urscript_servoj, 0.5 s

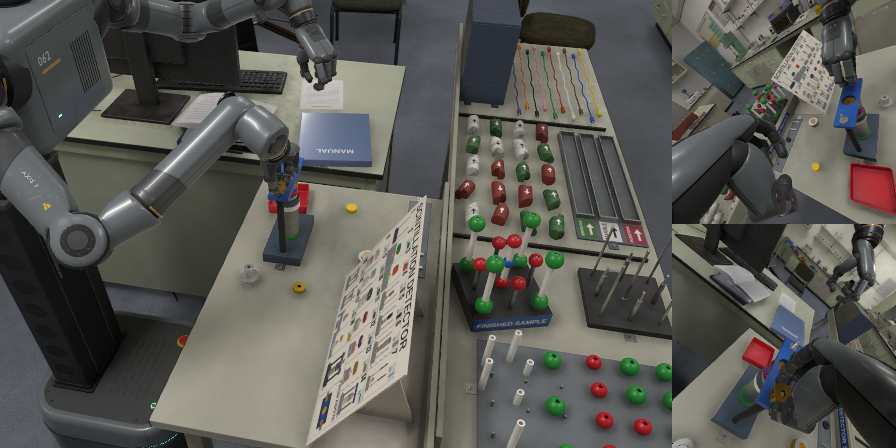R joints 38 25 -33 104 67 -84 -32, 527 11 223, 1 1 -100, 2 100 1, 22, tips 18 28 123, 25 66 125, 6 65 125, -14 42 57. L joints 17 59 -1 118 74 -80 -7, 546 292 312, 0 0 -100, -77 64 -1, 11, tips 17 -27 107, 26 -65 109, 6 -44 75, -13 -40 66. Torso joints 752. Base. Camera 814 -923 958, -13 74 -66, 98 18 2
servoj([0.6657, 0.4398, -0.5746, 1.8112, 1.1736, -1.4694, -0.5602]) # right
rq_move(197) # right
set_thumb([0.018, 0.028, 0.123]) # right
set_index([0.025, 0.066, 0.125]) # right
set_middle([0.006, 0.065, 0.125]) # right
set_ring([-0.014, 0.042, 0.057]) # right
servoj([0.2928, 1.0350, -0.0225, 2.0579, 1.2997, -1.3928, -0.1137]) # left
rq_move(226) # left
set_thumb([0.017, -0.027, 0.107]) # left
set_index([0.026, -0.065, 0.109]) # left
set_middle([0.006, -0.044, 0.075]) # left
set_ring([-0.013, -0.040, 0.066]) # left
set_torso([0.752])
set_base([0.000, 0.000, 0.0000])

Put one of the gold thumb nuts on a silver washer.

servoj([0.6244, 0.4466, -0.5835, 1.8726, 1.0692, -1.4291, -0.4074]) # right
rq_move(181) # right
set_thumb([0.018, 0.023, 0.123]) # right
set_index([0.025, 0.069, 0.125]) # right
set_middle([0.006, 0.068, 0.125]) # right
set_ring([-0.013, 0.042, 0.057]) # right
servoj([0.2921, 1.0352, -0.0222, 2.0595, 1.2987, -1.3927, -0.1129]) # left
rq_move(224) # left
set_thumb([0.017, -0.026, 0.107]) # left
set_index([0.025, -0.065, 0.109]) # left
set_middle([0.006, -0.044, 0.074]) # left
set_base([0.000, 0.000, -0.0001])
